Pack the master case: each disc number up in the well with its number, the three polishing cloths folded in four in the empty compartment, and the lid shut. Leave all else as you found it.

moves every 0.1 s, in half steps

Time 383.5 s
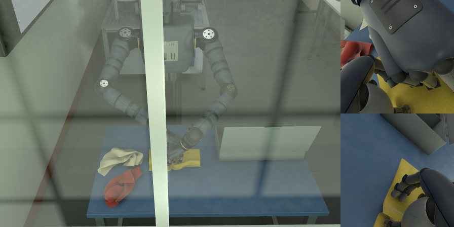C537 R502815584499600500600501496037t515519624i524571625m506572625r490541565l479540559e414736616 L500815560501600500600499497035t515479624i524429625m506428625r490460566l479460559e572744614

Rt500505500i500495500m500495500 Lt500496500i500504500m500504501
Rt500505500i500496500m500496500 Lt500496500i500504500
Rt500505500i500496500m500496500 Lt500496500i500504500m500504500
Rt500505500i500496500m500496500 Lt500496500i500504500m500504500
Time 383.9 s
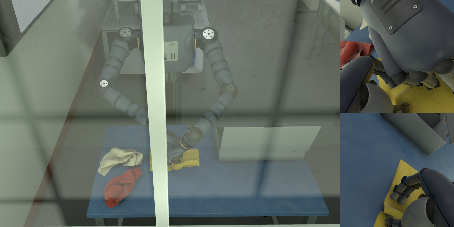C537 R502815584499600500600501496028t515523625i524567625m506567625r490541565l479540559e414736616 L500815560501600500600499497028t515475624i524433625m506432625r490460566l479460559e572744614

Rt500505500i500496500m500496500 Lt500496500i500504500m500504500
Rt500506500i500496500m500496500 Lt500496500i500504500m500504500
Rt500506499i500496500m500496500 Lt500496500i500504500m500504500
Rt500506499i500496500m500496500 Lt500496500i500504500m500504500
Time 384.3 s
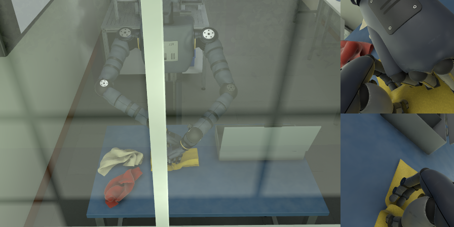C537 R502815584499600500600501496017t515529625i524561625m506562625r490541565l479540559e414736616 L500815560501600500600499497018t515470624i524439625m506437625r490460566l479460559e572744614

Rt500506500i500495500m500495500 Lt500496500i500504500m500504500
Ri500496500m500495500 Lt500495500i500504500m500504500
Rt500504500i500496500m500495500 Lt500495500i500504500m500504500
Rt500506500i500495500m500495500 Lt500495500i500505500m500504500
